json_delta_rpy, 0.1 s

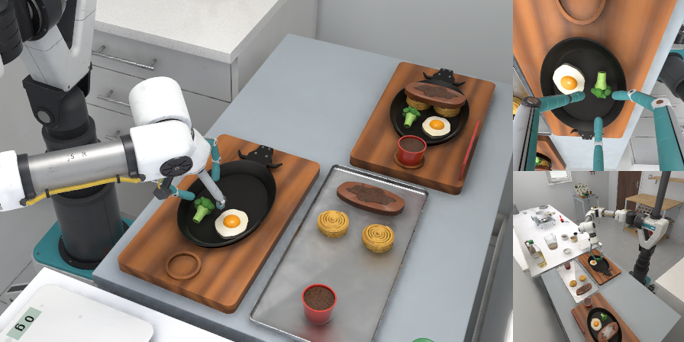R 452 -195 916, 4 41 -91, -85 49 19, 52, tips 0 -34 200, 29 17 200, -26 15 199. Base. Camera 857 -993 1763, -27 69 -67, 93 36 0

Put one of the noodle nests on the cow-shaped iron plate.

{"arm": {"position": {"x": 8.9, "y": 2.2, "z": 4.4}, "rotation": {"roll": -2.2, "pitch": -3.6, "yaw": 4.6}, "grip": 0.31, "index": {"index_x": 0.1, "index_y": -0.3, "index_z": -1.0}, "middle": {"middle_x": -1.1, "middle_y": 1.1, "middle_z": -0.2}}}
